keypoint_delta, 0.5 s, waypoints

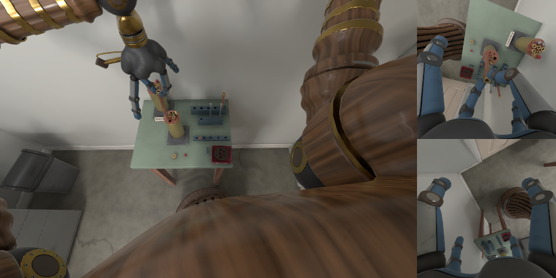R 668 402 284, 0 100 0, -93 0 -37, 195, tips 0 -110 179, 109 0 179, 0 109 179, -109 0 179. L -182 436 394, 1 100 -1, -89 2 45, 10, tips 0 15 178, 116 0 177, 0 -15 178, -122 0 175. Base. Camera 829, 0 91 43, 100 0 0

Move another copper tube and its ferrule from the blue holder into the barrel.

R500500500 L499510503514500494496500504t500484490i501500500m501524485r500500500 B500500500
